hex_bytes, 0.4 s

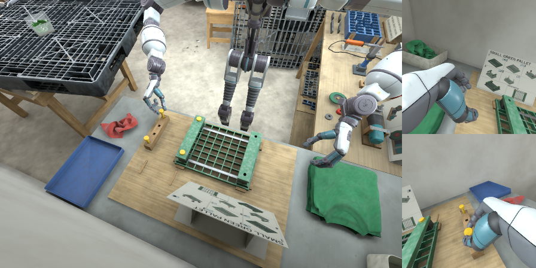R -268 820 679, 46 67 -58, -79 0 -61, 9, tips 21 37 153, 23 80 154, 9 54 85. L 436 734 348, -70 71 -7, -10 -1 99, 60, tips 21 -18 153, 30 -98 155, 6 -99 155. Base. Camera 1726, -4 85 53, 100 5 0

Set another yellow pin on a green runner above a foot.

A7279869E84A8007BAFFF8008008008008008008018027BE8008008008008008007D3800800800800800800800800800800800800
